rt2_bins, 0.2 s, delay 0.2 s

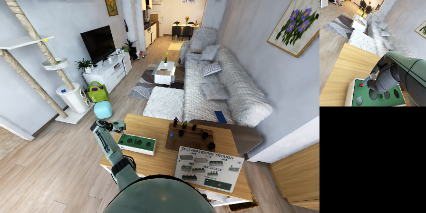R 659 338 185, 3 -2 -100, 80 -60 4, 6, tips 20 40 148, 21 76 149, 9 54 76, -14 52 67. Base. Camera 138 0 995, 71 0 -70, 0 -100 0

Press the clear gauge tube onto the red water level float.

0 128 128 115 127 126 128 255 128 128 128 128 128 128 128 128 128 128 128 128 128 128 128
